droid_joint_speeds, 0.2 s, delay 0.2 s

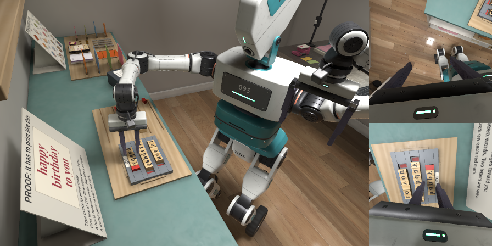R joints 94 43 -86 87 -88 97 -7, 518 -243 78, 1 0 -100, 78 -63 0, 38. L joints 155 56 -104 108 -41 115 -120, 280 265 335, 0 0 -100, 0 -100 0, 128. Torso joints 256. Base. Camera 928 331 779, -61 -48 -63, -64 76 5

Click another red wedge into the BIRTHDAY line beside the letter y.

[-0.02, 0.79, 0.06, 0.38, 0.00, 0.06, 0.52, 0.68, 0.00, 0.00, 0.00, 0.00, 0.00, 0.00, 0.00, 0.00, 0.000, 0.000, 0.000, 0.00]
